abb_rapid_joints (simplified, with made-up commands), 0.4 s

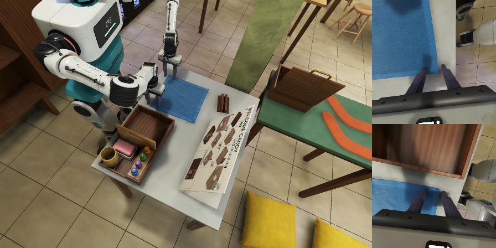R joints 94 17 -121 114 -101 62 16, 345 -56 15, 4 -1 -100, -99 12 -4, 50. L joints 87 46 -114 119 73 -67 -20, 371 185 15, 3 0 -100, -99 12 -4, 50. Torso joints 384. Base. Camera 599 -685 935, -4 52 -86, 96 24 10
T_ROB_R: MoveAbsJ [94.0,17.1,-120.7,113.6,-101.3,62.2,16.0], v10, fine, tool0;
T_ROB_R: g_MoveTo 50.3;
T_ROB_L: MoveAbsJ [87.4,45.7,-114.4,118.9,72.9,-67.5,-19.6], v10, fine, tool0;
T_ROB_L: g_MoveTo 50.3;
Set_torso [384.0];
Set_base [0.0,0.0,0.0];

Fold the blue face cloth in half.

T_ROB_R: MoveAbsJ [93.9,17.2,-120.8,113.5,-101.2,62.0,15.4], v10, fine, tool0;
T_ROB_R: g_MoveTo 10.3;
T_ROB_L: MoveAbsJ [87.3,45.8,-114.4,119.0,72.6,-67.4,-19.4], v10, fine, tool0;
T_ROB_L: g_MoveTo 14.8;
